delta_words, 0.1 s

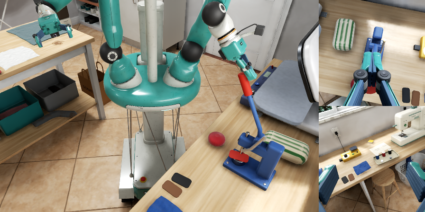R -369 359 791, 42 17 -89, -90 15 -40, 96. L 301 425 661, 58 74 -34, -50 0 -86, 0. Camera 858, 0 64 77, 100 0 0

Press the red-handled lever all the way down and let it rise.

R right 0 L left 36 down 28 away 27 tipaway 1 tipleft 2
